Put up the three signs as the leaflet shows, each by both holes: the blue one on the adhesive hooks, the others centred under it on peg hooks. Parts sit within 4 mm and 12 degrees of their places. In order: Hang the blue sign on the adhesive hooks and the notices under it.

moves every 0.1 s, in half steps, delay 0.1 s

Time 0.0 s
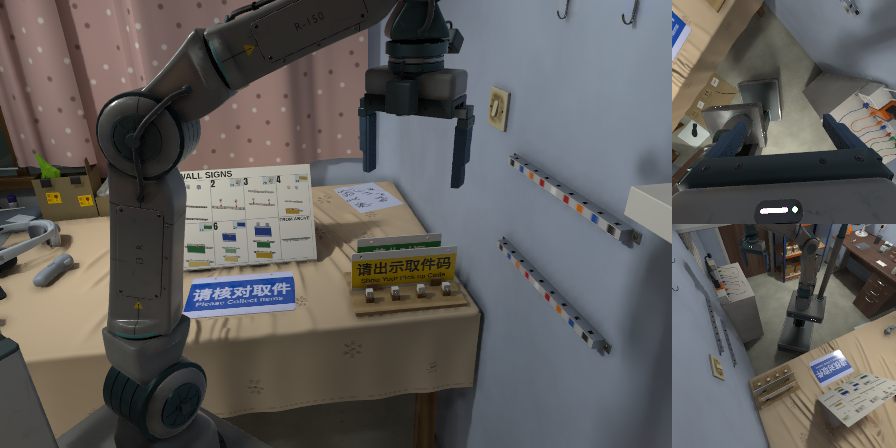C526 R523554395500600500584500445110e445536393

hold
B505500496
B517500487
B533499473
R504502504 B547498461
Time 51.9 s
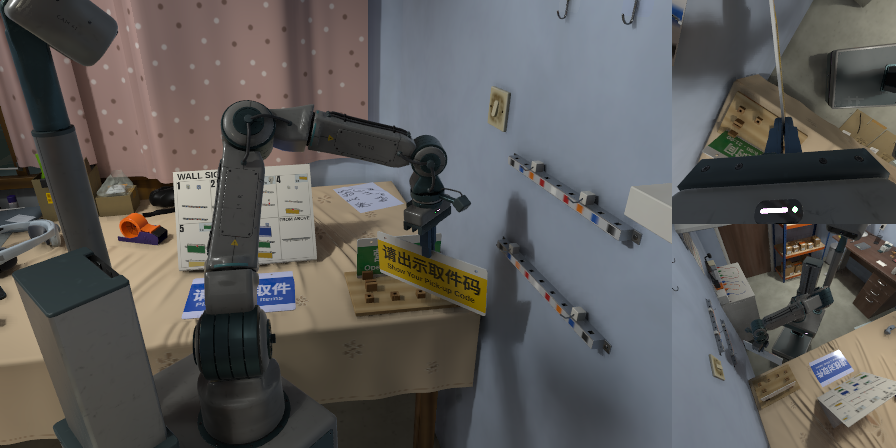C526 R550633485508600506428510431003e459558475

R561482419500542497500e549510505
R564482419500542497500e555508500
R564482419502540496500e558510497
R564480422503540497500e562512496
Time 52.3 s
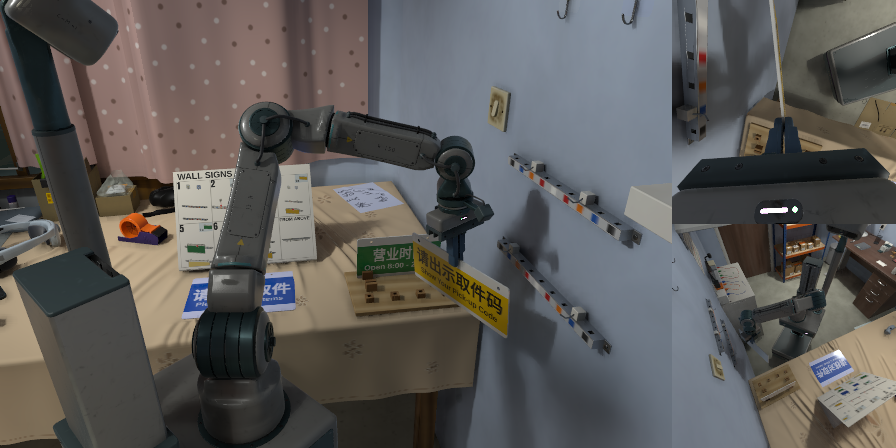C526 R562629468510599504411511455003e469560476

R564482425503540497500
R565486432500536497500
R569496456502524496500
R570504480502514493500
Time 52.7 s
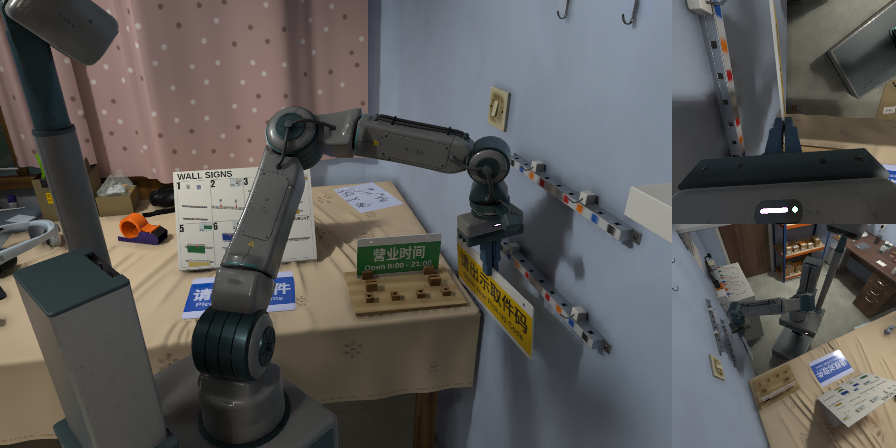C526 R575626453513599502403513481003e482563474

R557508496
R535506502
R514502503500500497500
hold
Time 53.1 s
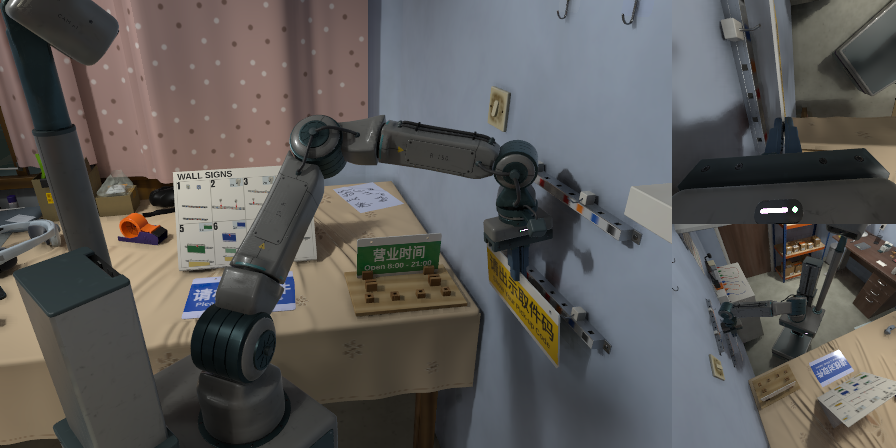C526 R586627450516599502402516487003e492566473

hold
hold
hold
R504500499
R508500500
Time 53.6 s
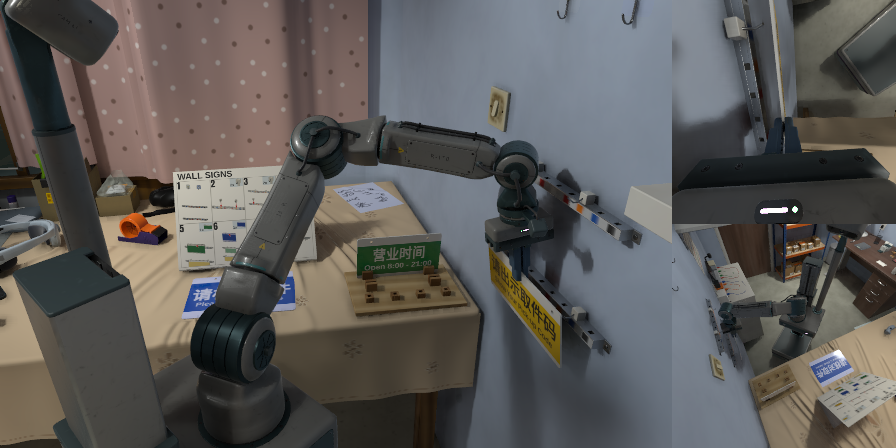C526 R587627450517599502402517487003e492566473

R513502499
R514504500501500499500
R513506502
R510506502
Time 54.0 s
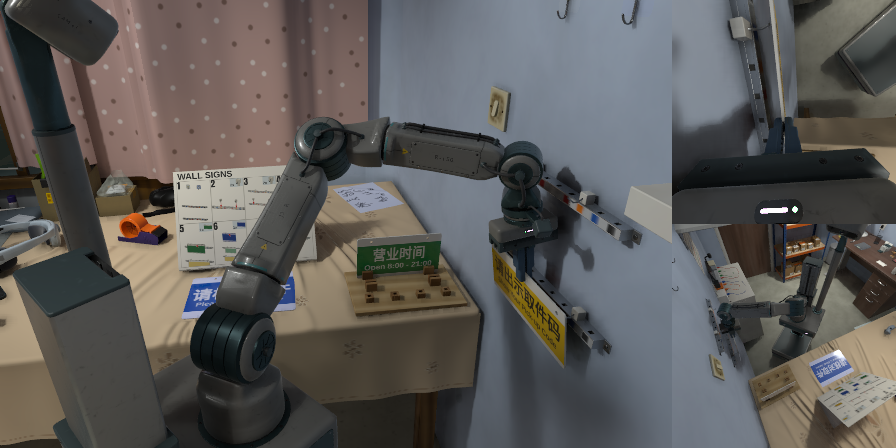C526 R589628450517599502402517487003e494567472

R508506500500500497500
R508506500
R506506500
R504504502
